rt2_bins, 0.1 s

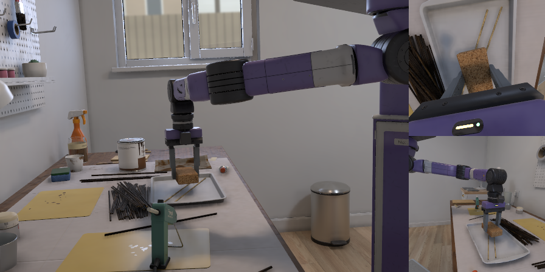R 379 -618 57, 0 0 -100, -80 60 0, 61. Camera 1323 300 369, -74 -65 -15, -66 75 -4

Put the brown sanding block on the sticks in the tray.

0 128 129 128 128 128 128 137
